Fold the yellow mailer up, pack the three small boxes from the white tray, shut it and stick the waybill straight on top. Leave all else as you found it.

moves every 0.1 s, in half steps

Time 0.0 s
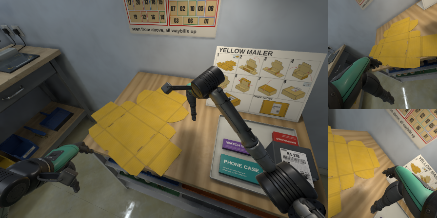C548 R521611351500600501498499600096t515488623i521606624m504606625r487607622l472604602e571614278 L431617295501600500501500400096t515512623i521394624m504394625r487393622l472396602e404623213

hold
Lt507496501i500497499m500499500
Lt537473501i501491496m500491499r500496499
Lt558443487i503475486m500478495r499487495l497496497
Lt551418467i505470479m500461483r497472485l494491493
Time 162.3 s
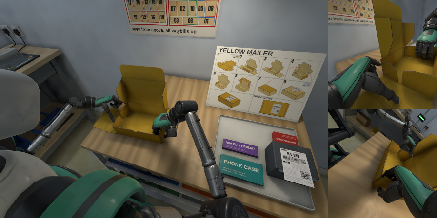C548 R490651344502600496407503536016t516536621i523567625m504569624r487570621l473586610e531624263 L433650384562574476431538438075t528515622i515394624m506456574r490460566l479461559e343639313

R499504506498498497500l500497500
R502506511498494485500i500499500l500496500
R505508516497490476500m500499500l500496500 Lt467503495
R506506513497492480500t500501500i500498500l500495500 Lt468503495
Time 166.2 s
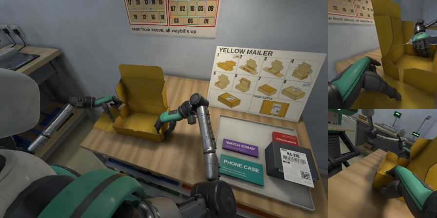C548 R491649345472592473406478524004t510542623i520562624m504562622r488563620l474567609e527624273 L432651385562574476431539439072t536512622i515394624m506456574r490460566l479461559e344639313

R510500505477506538500t513539475i501485494m500500501
R508502505482508528500t513540474m500501501r500498500l497497500 L502530496
R508506505487510517500t514541474i500488495m500497499r500498500
R508514505t515542473r500498500l496497500
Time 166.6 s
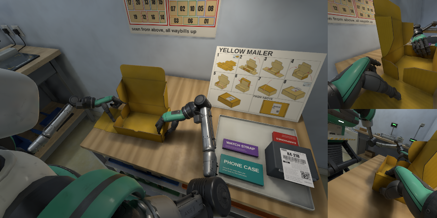C548 R491649344463587468408469523006t510540624i521561624m504561622r488561620l474568609e525625276 L432651385563574476431539439071t536511622i515394624m506456574r490460566l479461559e344639313

R508524505r500498500
R507534503l496496500 L504532500
R507542503t510540474i499484493r500501501l499496500
R507542503t509540475r500503501
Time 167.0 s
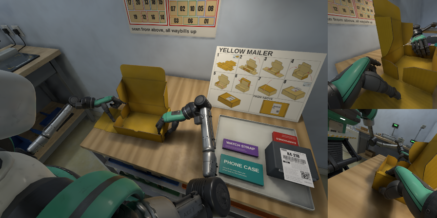C548 R491650345463588471407468520004t512541623i521562624m504561622r488560620l473569609e525625277 L432651384563574476431539440070t536510623i515394624m506456574r490460566l479461559e344639313

L507534500
Rl499496500
Rr500499500
Rt508537478i499485494m500499499l498497500
Rt507530484i499489496m500501500l498498500 L507534500t477507497
R506540501t505523490i500493498m500503501r499502500
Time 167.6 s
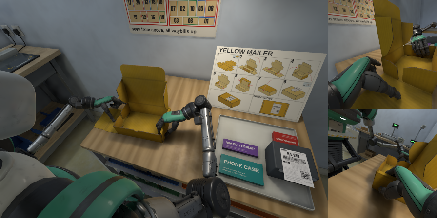C548 R492650345463589471407468520005t513542623i520562624m504561622r488561621l475571609e525625277 L432651384563574476430539440069t536509623i515394624m506456574r490460566l479461559e344639313

Rt505517493i500496499m500504501l498498500
R506540501t504513495i500498500m500504502l498498501
Rt503511496i500499500m500504501l498499501
Rt503510497i501500500m500503501 Lt477508497
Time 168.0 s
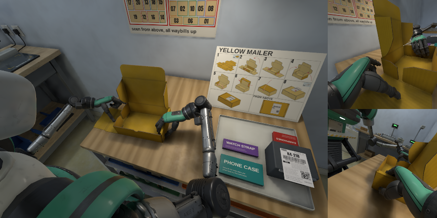C548 R491651345463588472408468521009t513540623i521563624m504566624r487564621l474575609e525625276 L432651384563574476430539440069t536509622i515394624m506456574r490460566l479461559e344639313

Rt503509498l498499500
Rt503508498i499500500l498499500
Rt502508498i499500500
R509538499m500501500 Lt477509497
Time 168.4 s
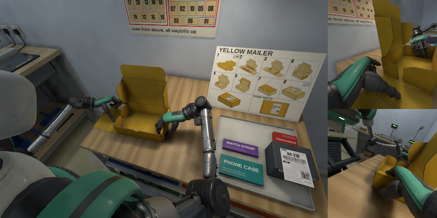C548 R491651345462588472408467522012t514539624i520564624m504568624r487564621l474577609e525626276 L432651384563574476431539440069t536509622i515394624m506456574r490460566l479461559e344639313

Rt502508498
R509540499
Rl499498501
R509540499i500501500
hold
Rt501508497l499499500
R509540499
Rt501508498
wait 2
R507524500t501506498r500501500
